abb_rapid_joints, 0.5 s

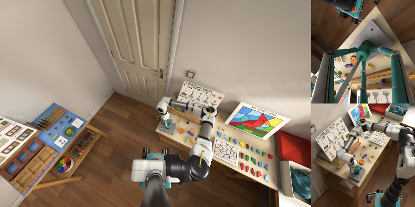R joints 79 32 -99 98 -96 97 -106, 395 -126 107, -22 -27 -94, 97 -14 -19, 43, tips 0 -27 199, 25 15 198, -22 15 199. Torso joints 417. Base. Camera 53 -4 1155, 49 1 -87, 2 -100 0
MoveAbsJ [79.1,32.1,-98.7,98.1,-96.3,96.5,-105.7], vmax, fine, tool0;
g_MoveTo 42.6;
Set_thumb [0.0,-27.3,199.1];
Set_index [25.0,14.9,198.3];
Set_middle [-22.3,14.5,198.7];
Set_torso [416.6];
Set_base [0.0,0.0,0.0];

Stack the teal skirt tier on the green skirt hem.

MoveAbsJ [78.9,32.1,-98.7,98.0,-96.7,96.1,-105.9], vmax, fine, tool0;
g_MoveTo 28.2;
Set_thumb [0.0,-24.6,198.6];
Set_index [17.0,11.1,196.8];
Set_middle [-17.0,10.0,197.1];
Set_base [-0.1,0.1,0.0];
